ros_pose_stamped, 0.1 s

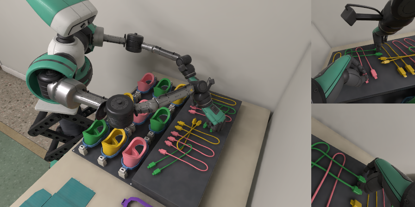R 719 -260 15, 0 1 -100, 78 -63 -1, 12, tips 15 28 125, 15 65 125, 6 44 74, -10 40 66, -21 39 60. L 659 -114 26, -19 -43 -88, -91 40 0, 0, tips 17 -39 124, 16 -57 126, 6 -44 74, -10 -40 66, -21 -39 59. Base. Camera 437 -883 740, 2 74 -67, 100 -3 0
right_pose: {position: {x: 0.7189, y: -0.2598, z: 0.0148}, orientation: {x: -0.903, y: -0.429, z: -0.002, w: 0.007}}
right_gripper: {position: 0.0117}
right_thumb: {thumb_x: 0.0153, thumb_y: 0.0277, thumb_z: 0.1245}
right_index: {index_x: 0.0154, index_y: 0.0654, index_z: 0.1251}
right_middle: {middle_x: 0.0064, middle_y: 0.0435, middle_z: 0.0743}
right_ring: {ring_x: -0.0101, ring_y: 0.0403, ring_z: 0.0663}
right_little: {little_x: -0.0214, little_y: 0.0391, little_z: 0.0599}
left_pose: {position: {x: 0.6588, y: -0.1139, z: 0.0257}, orientation: {x: 0.530, y: -0.814, z: 0.131, w: 0.201}}
left_gripper: {position: 0.0000}
left_thumb: {thumb_x: 0.0171, thumb_y: -0.0386, thumb_z: 0.1241}
left_index: {index_x: 0.0160, index_y: -0.0573, index_z: 0.1255}
left_middle: {middle_x: 0.0061, middle_y: -0.0436, middle_z: 0.0742}
left_ring: {ring_x: -0.0098, ring_y: -0.0404, ring_z: 0.0663}
left_little: {little_x: -0.0214, little_y: -0.0393, little_z: 0.0594}
base: {forward: 0.0000, left: 0.0000, turn_left: 0.000}

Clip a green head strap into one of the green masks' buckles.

right_pose: {position: {x: 0.7201, y: -0.2608, z: 0.0123}, orientation: {x: -0.903, y: -0.429, z: -0.002, w: 0.007}}
right_gripper: {position: 0.0116}
right_thumb: {thumb_x: 0.0156, thumb_y: 0.0275, thumb_z: 0.1242}
right_index: {index_x: 0.0144, index_y: 0.0664, index_z: 0.1259}
right_middle: {middle_x: 0.0066, middle_y: 0.0435, middle_z: 0.0745}
right_little: {little_x: -0.0211, little_y: 0.0391, little_z: 0.0600}
left_pose: {position: {x: 0.6591, y: -0.1149, z: 0.0182}, orientation: {x: 0.530, y: -0.814, z: 0.129, w: 0.200}}
left_thumb: {thumb_x: 0.0131, thumb_y: -0.0366, thumb_z: 0.1251}
left_index: {index_x: 0.0160, index_y: -0.0576, index_z: 0.1256}
left_middle: {middle_x: 0.0060, middle_y: -0.0439, middle_z: 0.0741}
left_ring: {ring_x: -0.0099, ring_y: -0.0406, ring_z: 0.0663}
left_little: {little_x: -0.0204, little_y: -0.0387, little_z: 0.0591}
base: {forward: 0.0001, left: -0.0002, turn_left: 0.000}
